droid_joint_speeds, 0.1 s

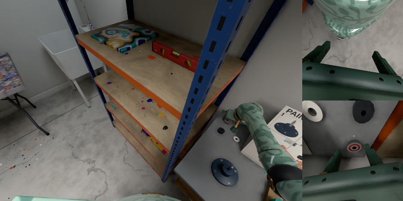R joints 28 24 -6 59 38 -73 36, 540 -445 843, 36 -15 -92, 36 93 -1, 60. L joints 14 16 -130 29 -130 -9 -28, 43 249 544, -9 -24 -97, -95 33 1, 110. Torso joints 457. Base. Camera 110 4 1491, 66 3 -75, 5 -100 0

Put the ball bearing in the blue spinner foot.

[0.11, 0.01, 0.02, 0.00, 0.04, -0.14, 0.01, 0.45, 0.00, 0.00, 0.00, 0.00, 0.00, 0.00, 0.00, 0.00, 0.000, 0.000, 0.000, 0.00]
